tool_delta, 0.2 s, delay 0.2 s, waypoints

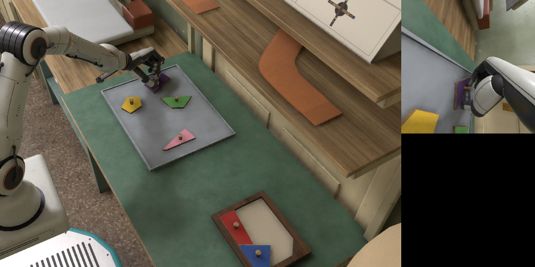R -164 1158 1370, 67 74 -5, 8 -1 100, 4, tips 25 45 155, 26 79 157, 9 62 105, -14 57 94, -30 55 84. Camera 1980, 0 73 68, 100 0 0

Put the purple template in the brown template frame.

R499498501500500500496t500504499i500498499m500500497r500501496l500500498
